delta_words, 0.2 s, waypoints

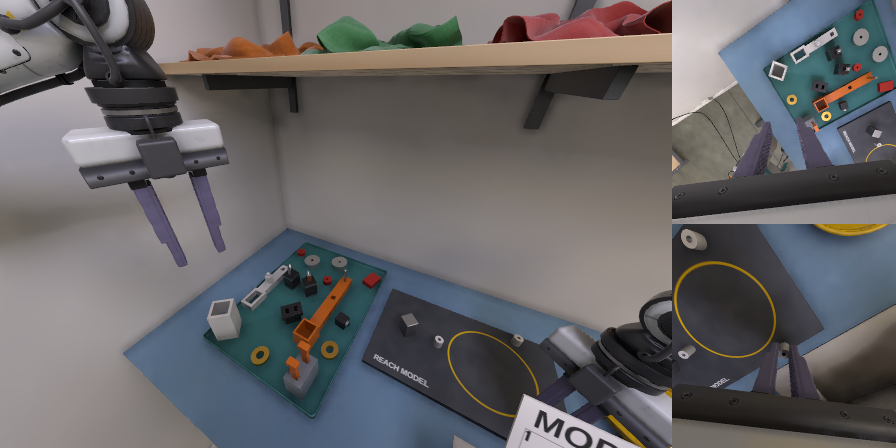R 333 474 133, -23 97 -7, 28 0 -96, 17. L -199 205 257, 0 100 0, 78 0 62, 40. Base. Camera 529, 0 54 84, 100 0 0

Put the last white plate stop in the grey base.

R left 1 down 1 away 1 tipaway 0 close 17 L right 0 B500500500
